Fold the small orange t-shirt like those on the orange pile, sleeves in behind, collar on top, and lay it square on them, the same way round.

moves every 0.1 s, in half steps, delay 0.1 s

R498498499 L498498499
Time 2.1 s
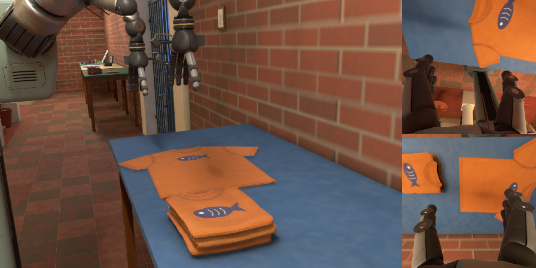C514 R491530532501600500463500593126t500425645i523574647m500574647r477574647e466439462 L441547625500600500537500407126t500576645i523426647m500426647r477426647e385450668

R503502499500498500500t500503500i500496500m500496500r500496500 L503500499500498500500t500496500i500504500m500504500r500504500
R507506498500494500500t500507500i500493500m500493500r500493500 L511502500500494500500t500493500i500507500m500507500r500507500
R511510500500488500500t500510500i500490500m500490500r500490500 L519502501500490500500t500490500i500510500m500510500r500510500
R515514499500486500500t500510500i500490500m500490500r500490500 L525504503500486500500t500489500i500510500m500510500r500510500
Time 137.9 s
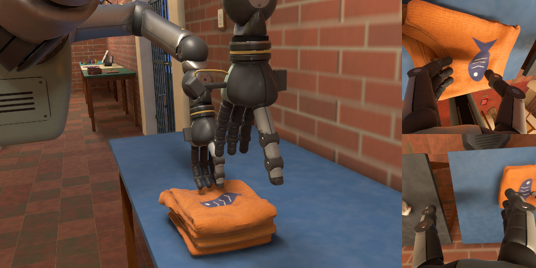C514 R520545394500600501467499595126t500424645i523574646m500574646r477574647e515455322 L505581464512594468531466411061t500540645i523461646m500461646r477461647e457484544

L497480501
L497480501
L497480501
L497482501e498484499
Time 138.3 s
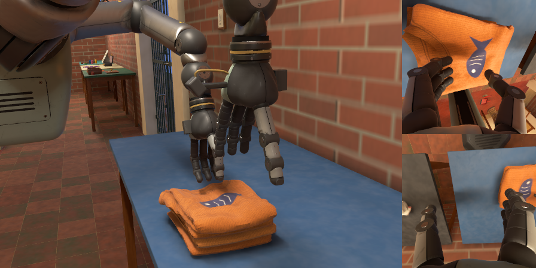C514 R520545393500600501467499595126t500424645i523574646m500574646r477574647e515455321 L505577464512594468531466411061t500540645i523461646m500461646r477461647e456482544

L497482501
L496484500
L497484501
L497488501
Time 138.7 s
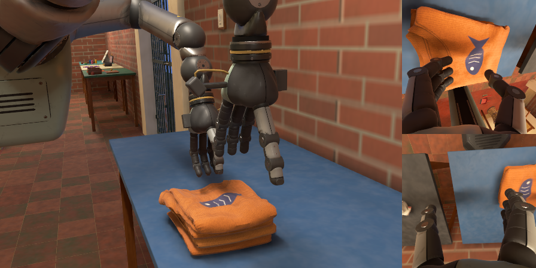C514 R520545393500600501467499595126t500424645i523574646m500574646r477574647e515455321 L505573465512594468531466411061t500540645i523461646m500461646r477461647e455479544

L497488501
hold
L498496499
hold
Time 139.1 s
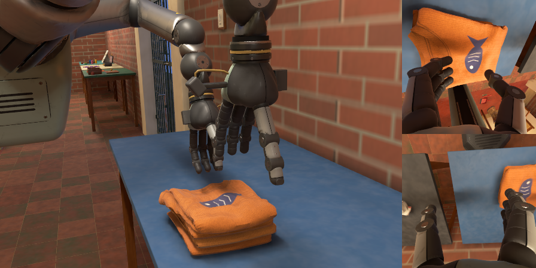C514 R520545393500600501467499595126t500424645i523574646m500574646r477574647e515455321 L505572465512594468531466411061t500540645i523461646m500461646r477461647e455478544

hold
L496494505t500502500i500499500m500498500r500499500
L496490511502500501500
L494486515504500501500t500504500i500497500m500496500r500496500
L493482519506500502500t500502500i500499500m500499500r500498500
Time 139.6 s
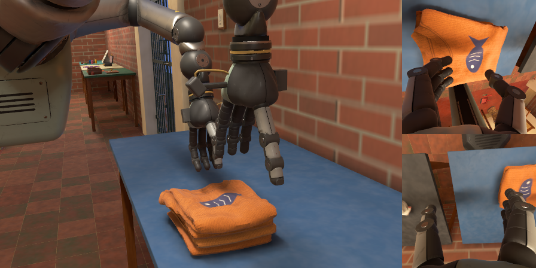C514 R520545393500600501467499595126t500424645i523574646m500574646r477574647e515455321 L505570466512594469531467411064t500541645i523460646m500460646r477460647e454477545

L492480521506500502500t500505500i500496500m500496500r500496500
L491480522506500502500t500502500i500498500m500499500r500499500
L488478525506500502500t500505500i500495500m500496500r500496500
L489476530507500503500t500501500i500498500m500499500r500498500
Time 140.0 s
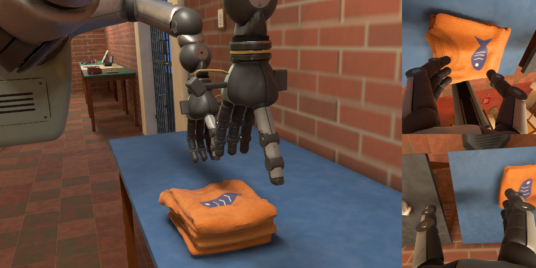C514 R520545393500600501467499595126t500424645i523574646m500574646r477574647e515455321 L504567471511596473532471410070t500545645i523457646m500457646r477457647e452474546

L487474534507500503500t500504500i500496500m500496500r500495500
L487474536507500503500t500502500i500499500m500498500r500498500
L486474537509500504500t500505500i500496500m500495500r500496500
L487476540509500504500t500502500i500499500m500499500r500499500
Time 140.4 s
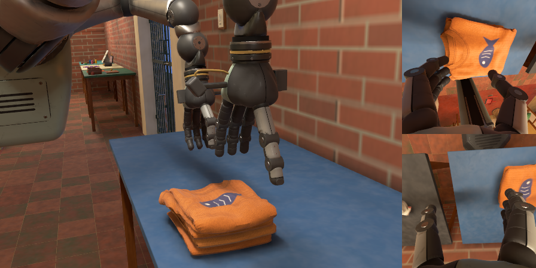C514 R520545393500600501467499595126t500424645i523574646m500574646r477574647e515455321 L501562477509597477532475409075t500547645i523454646m500454647r477454647e448470547

L486476542509500504500t500504500i500495500m500496500r500496500e481476504
L484476543507500503500t500501500i500499500m500499500r500499500
L484478543507500503500t500504500i500496500m500496500r500496500
L484480543509500504500t500501500i500499500m500499500r500499500
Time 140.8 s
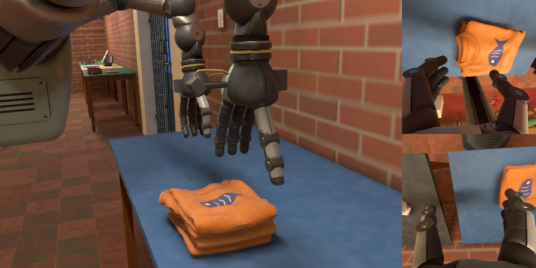C514 R520545393500600501467499595126t500424645i523574646m500574646r477574647e515455321 L498556488506599484533483407081t500550645i523451646m500451647r477451647e443465549

L484478543509500504500t500504500i500496500m500496500r500496500
L484480543507500505500t500501500i500499500m500499500r500499500
L486482542507500503500t500504500i500496500m500496500r500496500e481476499
L484484541507500503500t500501500i500499500m500499500r500499500e481466495
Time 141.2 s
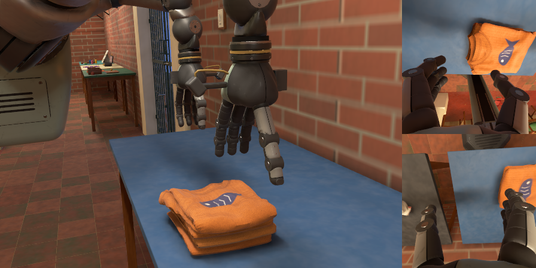C514 R520545394500600501467499595126t500424645i523574646m500574646r477574647e515455321 L495552498504599490533489406086t500553645i523449647m500449647r477448647e438463550

L486484537507500503500t500505500i500496500m500496500r500496500e484474496
L487486536507500503500t500501500i500499500m500499500r500499500
L487488534507500503500t500505500i500496500m500496500r500496500
L488490532506500502500t500501500i500499500m500499500r500499500
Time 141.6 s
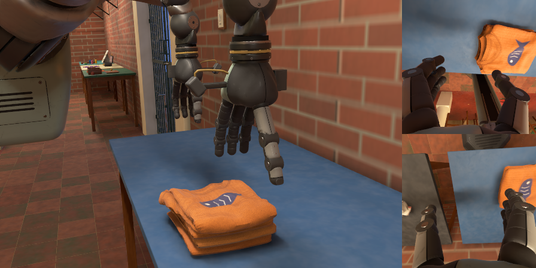C514 R520545394500600501467499595126t500424645i523574646m500574646r477574647e515455321 L493549506502600495533495406092t500555645i523446647m500446647r477446647e433458550

L489492528504500501500t500505500i500496500m500496500r500496500e489492500
L489494524504500501500t500501500i500499500m500499500r500499500e491486496
L491494518504500501500t500505500i500496500m500496500r500496500
L492494514504500501500t500507500i500493500m500493500r500494500
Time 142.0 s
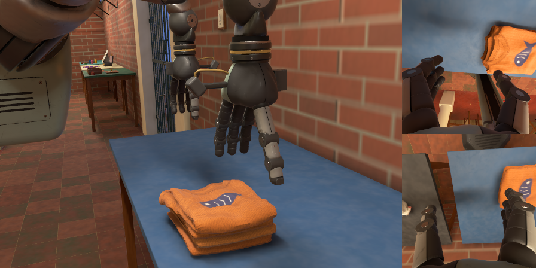C514 R520545394500600501467499595126t500424645i523574646m500574646r477574647e515455321 L491548512500600498533498406097t500558645i523443647m500443647r477443647e430456550

Lt500510500i500490500m500490500r500490500
L497498501t500511500i500489500m500489500r500489500
Lt500510500i500489500m500491500r500489499
Lm500493500
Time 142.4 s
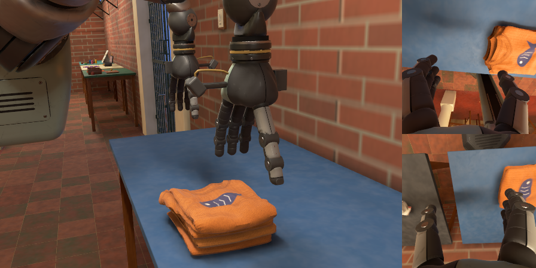C514 R520545394500600501467499595126t500424645i523574646m500574646r477574647e515455321 L490548514500600500533500406120t500569645i523431647m500431647r477431647e429456550

Lt500505500
hold
hold
L499500497
